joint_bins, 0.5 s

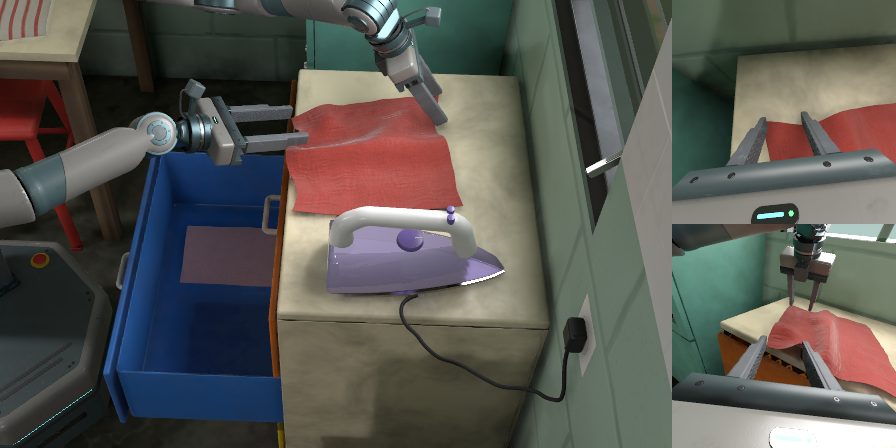R joints 70 -22 -91 62 -154 20 46, 577 519 1026, 32 90 -28, 94 -33 2, 64. L joints 61 55 -32 63 38 -88 41, 712 748 1028, 32 39 -86, 78 -63 0, 63. Torso joints 739. Camera 1484 -237 2200, -46 44 -78, 68 73 1

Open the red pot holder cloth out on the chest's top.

127 134 142 145 130 140 118 152 131 135 129 140 131 117 129 151 129
